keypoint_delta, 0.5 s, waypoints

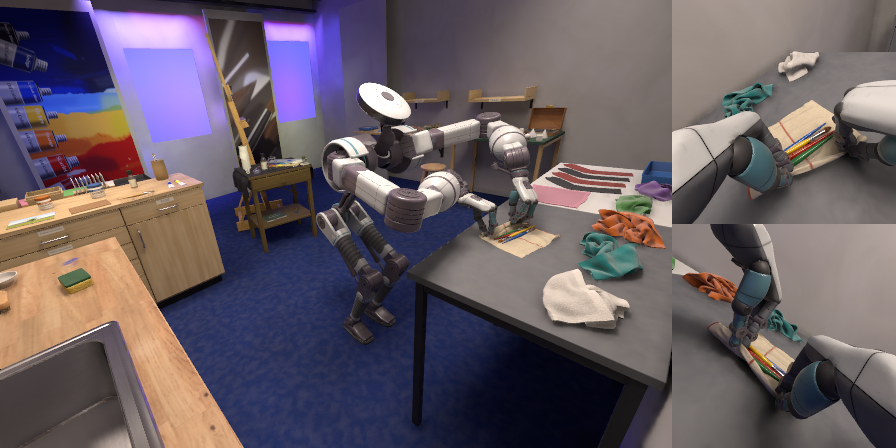R 567 583 1122, 20 96 -20, 57 -28 -77, 0, tips 21 48 154, 29 65 155, 6 61 154. L 689 557 1159, -18 98 6, -30 -11 95, 0, tips 20 -49 154, 30 -65 156, 6 -63 154. Base. Camera 1407, -3 41 91, 100 8 0

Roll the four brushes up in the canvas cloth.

R504497492495503509495504508t503520493i500485494m500497499 L505501492496499505496500506t502489497i499510497m500502500 B500500500
